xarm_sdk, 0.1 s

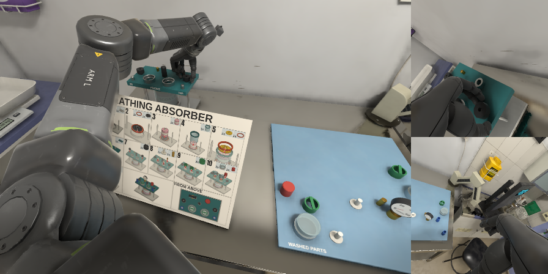R 366 -386 483, 0 0 -100, 100 0 0, 96, tips 15 -12 123, 21 106 124, 4 106 125, -13 107 122, -28 104 102. L 545 584 168, 0 0 -100, -5 -100 0, 41, tips 15 -19 124, 24 -74 126, 6 -75 126, -10 -41 66, -22 -39 60. Base. Head 41 45. Camera 54 54 551, 53 47 -71, 66 -75 0
right.set_servo_cartesian([365.7, -386.5, 483.1, -180.0, 0.0, 90.0])
right.set_gripper_position(850)
right.move_thumb(15.0, -12.1, 123.1)
right.move_index(21.1, 105.7, 124.2)
right.move_middle(4.0, 106.3, 125.3)
right.move_ring(-12.5, 106.7, 121.6)
right.move_little(-28.1, 104.4, 102.2)
left.set_servo_cartesian([544.8, 584.0, 167.6, 179.9, -0.1, -2.6])
left.set_gripper_position(360)
left.move_thumb(14.9, -19.1, 124.3)
left.move_index(23.7, -74.4, 125.8)
left.move_middle(6.0, -75.1, 125.7)
left.move_ring(-9.9, -40.7, 66.0)
left.move_little(-21.5, -39.0, 59.7)
base.move(0.0, 0.0, 0.0)
head.move(41.2, 45.1)

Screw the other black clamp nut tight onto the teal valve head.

right.set_servo_cartesian([365.7, -386.5, 483.1, -180.0, -0.1, 90.0])
right.move_thumb(14.9, -12.0, 123.1)
left.set_servo_cartesian([546.1, 583.6, 167.5, 180.3, 0.3, 13.6])
left.move_thumb(15.1, -18.7, 124.2)
left.move_index(23.7, -74.6, 126.1)
left.move_middle(6.0, -75.2, 125.7)
left.move_ring(-9.9, -39.7, 66.0)
left.move_little(-20.9, -39.1, 58.9)
base.move(0.2, 0.0, 0.0)
